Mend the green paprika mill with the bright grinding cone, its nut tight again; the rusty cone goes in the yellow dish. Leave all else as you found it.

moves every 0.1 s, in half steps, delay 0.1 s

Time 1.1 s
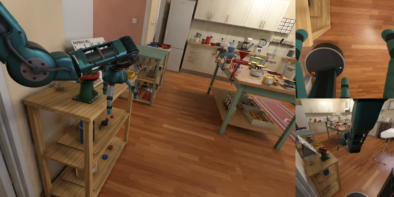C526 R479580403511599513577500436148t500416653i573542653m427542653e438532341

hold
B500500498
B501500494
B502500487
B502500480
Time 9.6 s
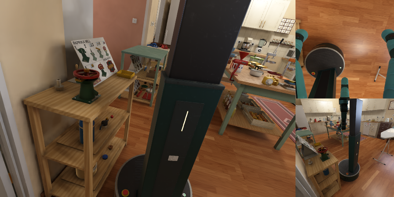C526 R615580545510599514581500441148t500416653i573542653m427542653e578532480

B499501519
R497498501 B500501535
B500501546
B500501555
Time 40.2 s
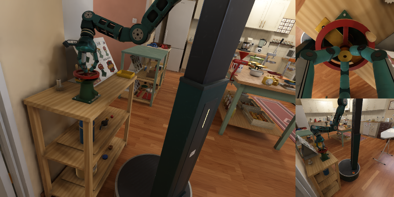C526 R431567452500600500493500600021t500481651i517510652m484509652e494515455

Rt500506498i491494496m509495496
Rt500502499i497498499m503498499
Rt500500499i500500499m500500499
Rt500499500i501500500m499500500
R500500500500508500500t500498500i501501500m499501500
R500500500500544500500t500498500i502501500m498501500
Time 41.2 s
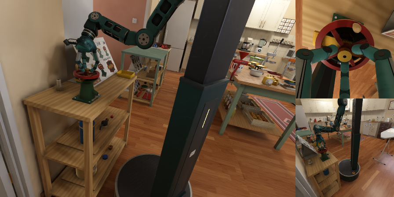C526 R431567452500600500559500581036t500474652i523513652m477513652e504521453

R501500498500602500500t500501501i498499500m503499500
R498500499500602500500t500504500i496498500m504498500
R498500499501594503500t500505500m504498500
R501500498501558503500t500505500i496498500m504498500
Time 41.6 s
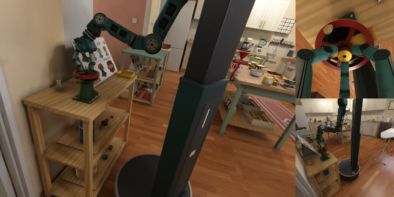C526 R430567452501600500596499527031t500476652i521512652m479512652e510523450

Rt500502500i498499500m502499500
Rt500504499i494497498m506497498
R500500500501490498500t500508497i489493495m511494495
R500500500501456498500t500507497i491495496m508495496
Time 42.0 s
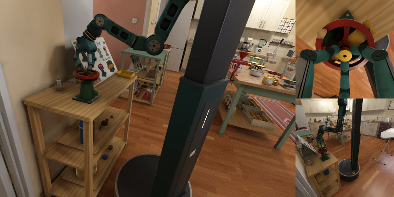C526 R431567452500600500599500512024t500480652i518510652m483510652e513524448

R500500500500420500500t500508496i490494495m509495495
R500500500500402500500t500509496i489493494m510494495
R500500500498398499500t500510495i487492493m512493494
R500500500498398499500t500511495i485491492m514492493
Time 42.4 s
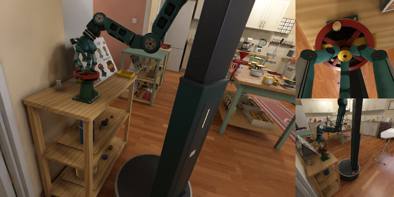C526 R431567452500600501570499572022t500481652i517510652m484510651e506521452

R500500500500398500500t500513494i483490491m515491492
R500498500500398500500i482490490m516490491
R500498500498406499500t500510496i487492493m512493494
R500498500498440499500t500503499i495497498m504497498
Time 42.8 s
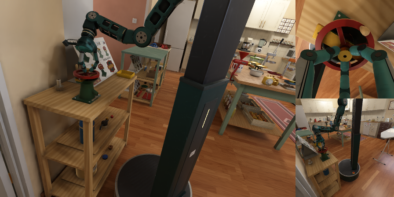C526 R431567452500600500503500600022t500481652i517510652m484509651e496516455

Rt500499500i501500500m499500500
Rt500499500i501501500
R500500500500508500500t500498500i502501500m499501500
R500500500500544500500t500498500i502501500m498501500
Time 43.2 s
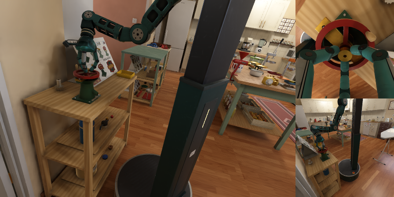C526 R431567452500600500494500600026t500479652i519511652m482510652e494515455

R500500500500582500500t500495500i504502500m496502500
R500500500500600500500m496502500
R502500501500602500500t500496500i503502500
R503500499502602501500m498501500
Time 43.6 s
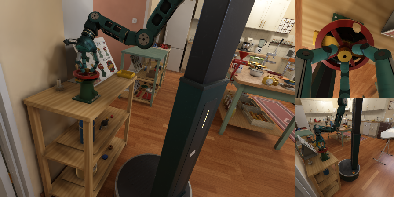C526 R430567452501600500551500586034t500474652i522513652m478512652e501519454

R501500498502602501500t500502500i498499500m501499500
R499500497501602503500t500504500i496498500m503498500
R498500499501594503500t500504500
R500500500500558500500t500504500i496498500m503498500
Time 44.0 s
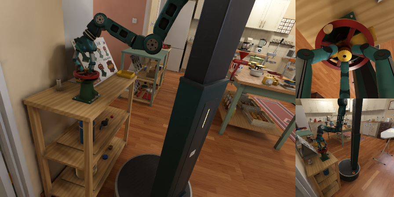C526 R430567452500600500598500520030t500477652i520512652m480512652e512523449

Rt500504500i496498500m503498500
Rm503498500
R500500500500492500500t500503499i495497498m504498499
R501502498500456500500t500507497i490494495m509495496
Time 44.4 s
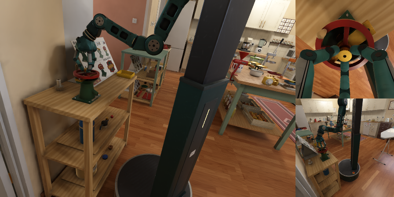C526 R430567452500600500599500512025t500479652i518510653m482511652e512523448

R501502498500418500500t500510495i487492492m512493493
R500500500500402500500t500510495i486492492m513493493
R500500500500398500500t500511495i485491492m513492493
R500500500500398500500t500513494i483490491m515491492
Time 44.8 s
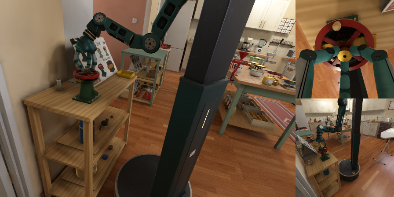C526 R431567452500600501570499572022t500480651i517510652m483510651e507522452

R500498500498398499500
R500500500498400499500
R500500500498406499500t500510496i487492493m512493494
R500498500500440500500t500503499i495497498m504498498
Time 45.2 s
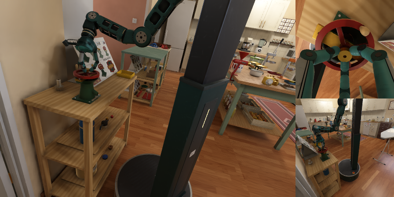C526 R431567452500600500511500599022t500481651i517510652m484509651e498518455

R500498500500478500500t500499500i501500500m499500500
Rt500499500i501501500
R500500500500508500500t500498500i501501500m499501500
R500500500500544500500t500498500i502501500m498501500
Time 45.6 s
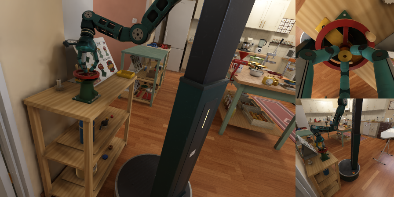C526 R431567452500600500495500600026t500479652i519511652m482511652e494515455

R500500500500582500500t500496500i503502500m497502500
R500500500500600500500t500497500
R501500498500602500500t500497500i503502500m497502500
R501500498500602500500
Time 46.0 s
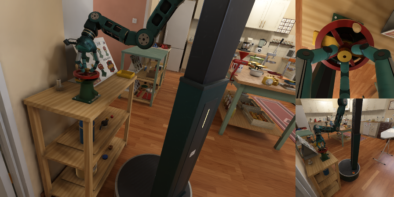C526 R430567452500600500551500586033t500475652i521512652m479512652e501519454

R500500500502602501500t500502501i498499501m501499501
R500500500502602501500t500504501i496498501m503498501
R501500498501594503500t500504500i496498500
R501500498501558503500t500505500i495497500m504497500
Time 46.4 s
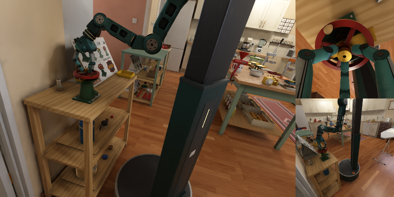C526 R430567452500600500598500520029t500478653i520511653m480512653e512523449

Rt500503499i496498498m503498499
Rt500507497i491495496m508495496
R500500500500492500500t500508496i489494494m510494495
R500500500500456500500t500509496i488493494m511494494
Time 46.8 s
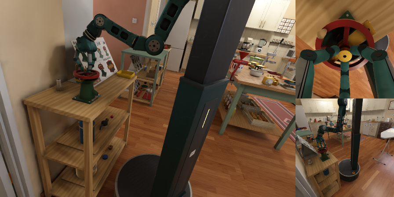C526 R430567452499600500599500513023t500480652i517510652m483510652e513524448

R500500500501420498500t500510496i487492493m512493494
R500500500500402500500i486492493
R500500500498398499500t500512495i485491492m514492493
R500498500498398499500t500513494i483490491m515491492
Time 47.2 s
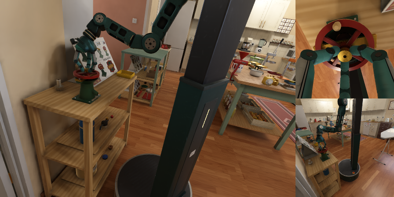C526 R431567452500600501576500564022t500481652i517510652m483510651e509522451

R500498500500398500500i482489490m516491491
R500500500500398500500
R500498500498406499500t500513494
R500498500498442499500
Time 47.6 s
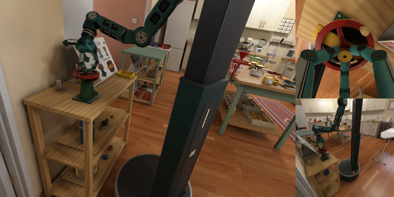C526 R431567452499600500511500599022t500481652i517510652m483510651e498518455

R500498500500478500500
Rt500511495i485491492m513492493
Rt500509496i488493494m511494495
hold
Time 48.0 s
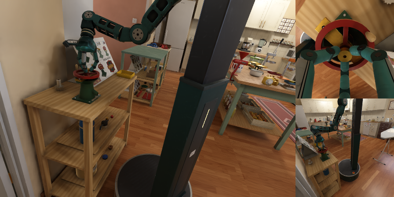C526 R431567452499600500493500600022t500481652i517510652m483510651e494515455

hold
Rt500505498i494496497m506497497
Rt500501500i499500500m501500500
Rt500499500i501500500m499500500
R500500500500508500500t500498500i501501500m499501500
R500500500500544500500t500498499i501501499m498501499
R500500500500580500500t500497500i502501500
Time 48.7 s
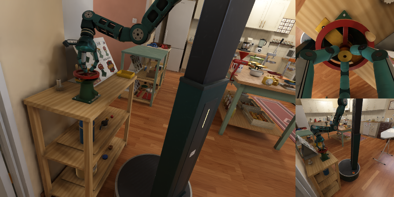C526 R430567452500600500500500600027t500479652i519511652m481511652e496516455

R503500499500598500500t500496500i504503500m496502500
R503500499500602500500t500496501m496502501
R501500498500602500500i503502500
R501500498500602500500t500502500i498499500m501499500
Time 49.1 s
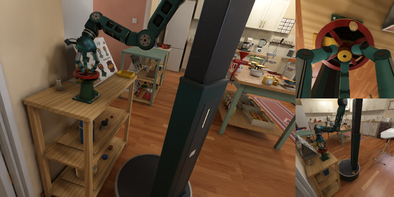C526 R431567452500600500559500581034t500475652i522513652m478513652e504521453

R500500500502602501500t500505500i496498500m504498500
R500500500501594503500t500505500
R499500497501558503500t500505500i496498500m504498500
Ri497498500m504498500
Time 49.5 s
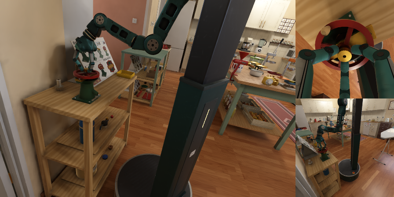C526 R430567452500600500599500515028t500479653i519511652m480511652e512524448

Rt500505498i494497498m506497498
R502502501500492500500t500508496i489494494m509495495
R502502501501456498500t500509495i488493493m511494494
R502500501501420498500t500509495i488493493m511494494
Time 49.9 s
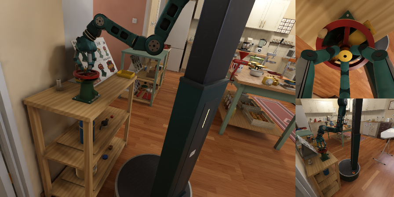C526 R430567452499600500599500517023t500480652i518510652m483510652e512523449

R502500501498402499500t500510496i488493494m511493494
R500500500498398499500t500512495i486492493m513493493
R500498500500396500500t500513494i484491491m515491492
R502498501498398499500t500513494i483490491
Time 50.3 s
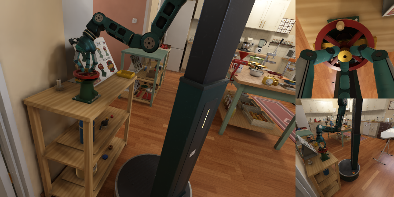C526 R430567452500600501563499578022t500481652i517510651m483510651e504520453

R500500500498398499500
R500498500498406499500t500510496i487492494m512493494
R500498500498440499500t500503499i496497498m504498498
R500498500500478500500t500499500i501500500m499500500
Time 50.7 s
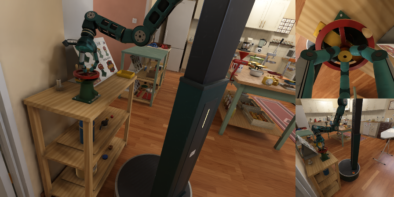C526 R431567452500600500503500600022t500481652i517510651m483510651e496516455

Rt500499500
R500500500500508500500t500498500i501501500m499501500
R500500500500544500500t500498500i502501500m498501500
R500500500500582500500t500496500i503502500m497502500
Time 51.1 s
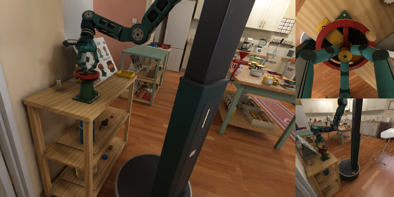C526 R430567452500600500499500600027t500479652i519511652m481511652e496516455

R502500501500600500500
R502500501500602500500t500497500m498501500
R501500498500602500500t500498500i502501500m498501500
R501500498502602501500t500502501i498499501m501499501
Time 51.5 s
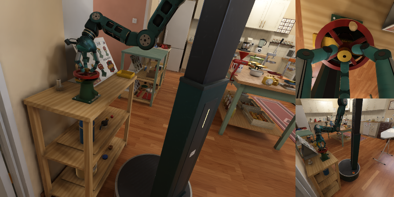C526 R431567452501600500566500575034t500475652i522513652m478512652e507522452

R498500499502602501500t500504501i497498501m503498501
R498500499501594503500t500505500i496498500
R499500497501558503500t500505500i495497500m504497500
R501500498t500504498i495497498m504498498
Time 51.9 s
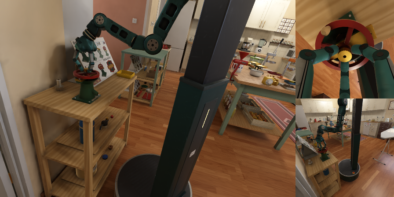C526 R430567452500600500599500514028t500479653i519511653m481511653e512524448

Rt500508497i490494496m509495496
R500500500500490500500t500511495i486492492m513493493
R503500499500456500500
R503500499500420500500
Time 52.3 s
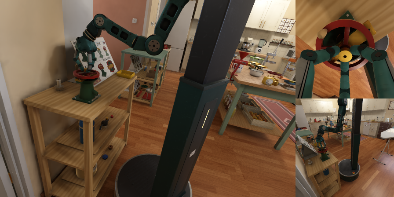C526 R430567452500600500598500518023t500481652i518510652m483510652e512523449

R502500501499402497500
R502500501498398499500t500511494i485492492m513492493
R502500501498398499500t500513494i484490491m515491492
R502498501500398500500t500514493i482489490m517490491
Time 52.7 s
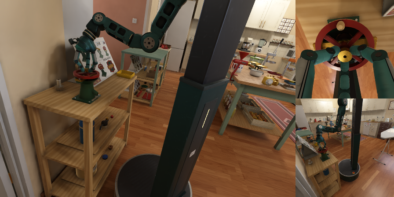C526 R430567452500600500570500572023t500481652i517510652m483510651e507521452

R500498500500398500500
R500498500498406499500t500511496i486492493m513493494
R500498500498440499500t500503499i495497498m504497498
Rt500499500i501500500m499500500
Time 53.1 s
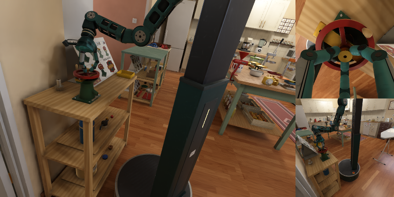C526 R431567452499600500503500600022t500481652i517510652m483510652e496516455

Rt500498500
R500500500500508500500t500498500i501501500m499501500
R499500502500544500500t500498500i502501500m498501500
R499500502500582500500t500496500i504502500m496502500
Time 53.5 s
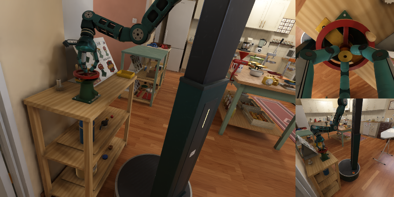C526 R431567452500600500495500600027t500479652i519511652m481511652e494515455

R500500500500600500500t500495500m496502500
R503500499500602500500
R503500499500602500500
R501500498502602501500t500503500i497499500m502499500
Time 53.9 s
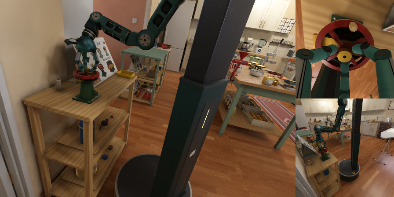C526 R430567452500600500559500581036t500474652i523513652m477513652e504520453

R499500497502600501500t500504500i496497500m504498500
R499500497502594501500t500504500
R500500500499558502500t500504500i496497500m504498500
R500500500499520502500t500504500m504498500
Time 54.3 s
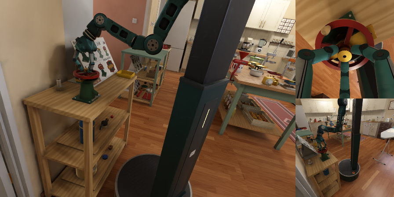C526 R431567452500600500598500520029t500477652i520511653m480512652e512523449

Rt500502499i495497498m503498499
R501500498501492498500t500506497i490494495m509495496
R501500498501456498500t500509495i487492492m512493493
R500500500500420500500i488493493
